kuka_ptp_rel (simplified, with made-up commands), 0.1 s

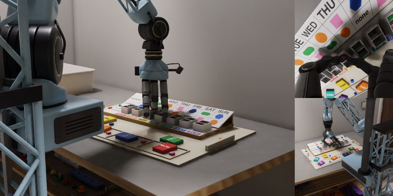R joints -39 37 -39 119 34 38 117, 612 64 850, -2 -3 -100, -76 -64 4, 16, tips 0 -21 158, 30 122 160, 0 18 160, -30 124 157. Torso joints 451. Camera -504 -773 1199, 77 60 -22, 61 -79 0

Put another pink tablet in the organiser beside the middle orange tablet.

PTP_REL {A1 -0.03, A2 -1.07, A3 -0.48, A4 1.28, A5 -0.08, A6 -0.01, A7 0.10}
GRIP(16.0)
